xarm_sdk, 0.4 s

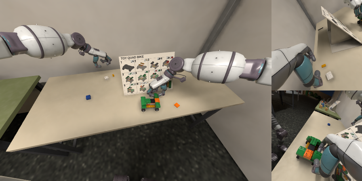R 620 -95 70, -18 -8 -98, -14 99 -6, 13, tips 24 34 134, 26 80 135, 9 55 79. L 843 353 136, 1 0 -100, -60 80 -1, 25, tips 24 -26 133, 25 -90 135, 9 -54 92. Base. Head 6 51. Camera 218 9 608, 63 7 -77, 11 -99 0
right.set_servo_cartesian([619.6, -95.0, 70.1, -176.8, -10.7, -172.8])
right.set_gripper_position(93)
right.move_thumb(24.5, 34.1, 133.7)
right.move_index(26.0, 80.1, 134.9)
right.move_middle(9.0, 54.9, 78.8)
left.set_servo_cartesian([842.8, 352.5, 135.7, -179.5, 0.5, -143.2])
left.set_gripper_position(180)
left.move_thumb(24.2, -26.4, 133.1)
left.move_index(24.8, -90.3, 135.2)
left.move_middle(9.0, -53.8, 92.3)
base.move(0.0, 0.0, 0.0)
head.move(6.3, 50.7)

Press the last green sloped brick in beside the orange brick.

right.set_servo_cartesian([619.4, -95.0, 65.7, -176.8, -11.6, -172.8])
right.set_gripper_position(0)
right.move_thumb(25.4, 46.9, 127.8)
right.move_index(28.1, 67.6, 129.4)
right.move_middle(9.0, 54.9, 78.7)
left.set_servo_cartesian([842.4, 352.2, 135.7, -179.5, 0.5, -143.2])
left.move_thumb(24.2, -26.2, 133.1)
left.move_index(24.3, -89.9, 135.1)
left.move_middle(9.0, -54.2, 92.0)
